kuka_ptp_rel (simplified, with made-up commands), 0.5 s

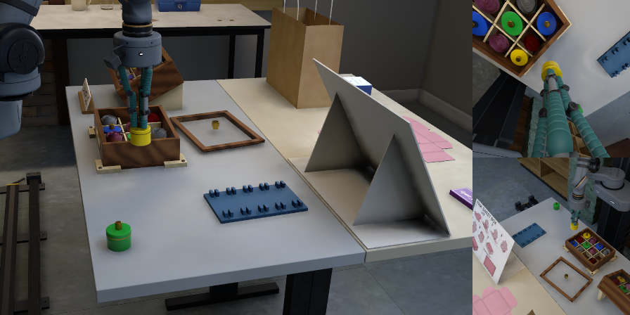R joints 54 -89 23 122 -12 41 -63, 406 44 936, 1 -1 -100, 100 -4 1, 11. Torso joints 774. Base. Camera 231 -1197 1435, 28 86 -42, 96 -29 5

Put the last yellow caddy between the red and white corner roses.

PTP_REL {A1 -13.76, A2 -0.48, A3 6.54, A4 -12.99, A5 -1.22, A6 7.37, A7 11.51}
GRIP(0.0)
SET_torso({t1 -1.9})
